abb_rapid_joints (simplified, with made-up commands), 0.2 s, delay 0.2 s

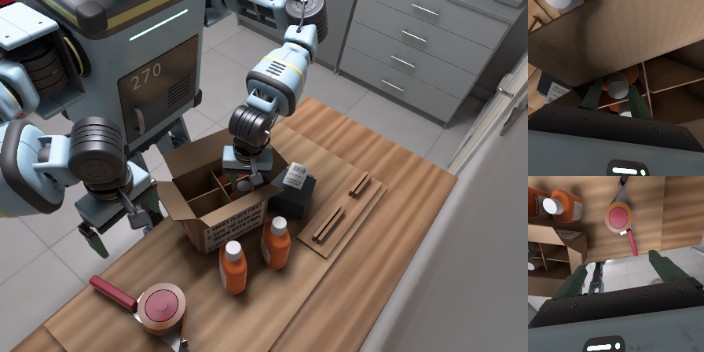R joints 101 71 -77 120 -82 103 -131, 360 -348 332, 1 0 -100, 1 -100 0, 110. L joints 106 3 -110 89 99 -70 30, 400 -50 185, 0 -1 -100, -80 -60 1, 44. Torso joints 513. Base. Camera 725 -508 938, -32 53 -78, 80 59 8
T_ROB_R: MoveAbsJ [101.1,71.0,-77.1,119.8,-81.7,102.6,-130.9], v10, fine, tool0;
T_ROB_R: g_MoveTo 110.0;
T_ROB_L: MoveAbsJ [106.2,2.8,-109.7,89.4,98.6,-70.2,30.3], v10, fine, tool0;
T_ROB_L: g_MoveTo 44.4;
Set_torso [513.0];
Set_base [0.0,0.0,0.0];

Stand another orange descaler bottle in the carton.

T_ROB_R: MoveAbsJ [98.7,56.5,-78.9,111.1,-86.0,100.1,-133.6], v300, fine, tool0;
T_ROB_R: g_MoveTo 91.2;
T_ROB_L: MoveAbsJ [114.1,8.8,-105.1,95.3,104.7,-75.6,32.4], v300, fine, tool0;
